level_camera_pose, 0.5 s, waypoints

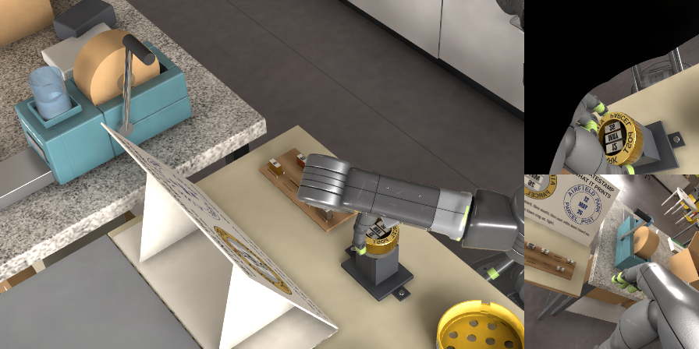R 122 872 1362, 0 100 0, -93 0 -36, 96, tips 15 -12 123, 21 106 124, 4 106 125, -13 107 122, -28 104 102. L 93 1099 936, 0 100 0, -66 0 -75, 47, tips 16 -5 124, 15 -88 125, 7 -45 63, -10 -42 56, -22 -42 51. Base. Camera 1207, -6 71 70, 100 9 0
R530718590500600500407500464096t500500500i500500500m500500500r500500500l500500500 L523775484500600500434500425047t500500500i500500500m500500500r500500500l500500500 B500500500

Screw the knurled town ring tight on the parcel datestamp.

R531718590 L523775484500600499534499406055t500507500i500493500m500502509r501502506l501502506
